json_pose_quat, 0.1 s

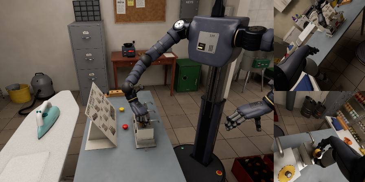R 559 -92 155, 0 0 -100, -3 100 0, 34, tips 15 22 124, 24 70 125, 6 71 125, -10 40 66, -21 39 59. L 420 381 327, 0 0 -100, -57 82 0, 96, tips 15 12 123, 21 -106 124, 4 -106 125, -13 -107 122, -28 -104 102. Base. Camera 1128 551 807, -57 -68 -46, -76 65 -2
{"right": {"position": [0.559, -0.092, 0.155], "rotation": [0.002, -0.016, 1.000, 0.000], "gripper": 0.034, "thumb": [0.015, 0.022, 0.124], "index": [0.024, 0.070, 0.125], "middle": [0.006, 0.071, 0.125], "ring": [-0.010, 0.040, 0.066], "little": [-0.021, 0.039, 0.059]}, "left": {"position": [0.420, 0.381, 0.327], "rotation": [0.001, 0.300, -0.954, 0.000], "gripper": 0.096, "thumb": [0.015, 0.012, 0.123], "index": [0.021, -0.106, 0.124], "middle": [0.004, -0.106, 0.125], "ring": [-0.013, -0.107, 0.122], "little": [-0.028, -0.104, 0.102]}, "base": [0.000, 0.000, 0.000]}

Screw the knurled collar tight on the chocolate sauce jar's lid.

{"right": {"gripper": 0.028, "thumb": [0.015, 0.026, 0.124], "index": [0.024, 0.071, 0.125], "middle": [0.006, 0.066, 0.125]}}
